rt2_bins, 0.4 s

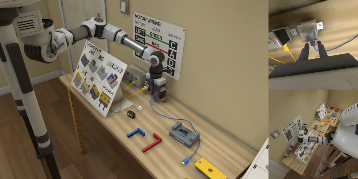R 734 -178 53, 0 0 -100, 0 -100 0, 30. Base. Camera 10 -909 766, 52 65 -55, 78 -62 0

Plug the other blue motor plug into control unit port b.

0 116 102 154 127 127 184 186 128 128 128
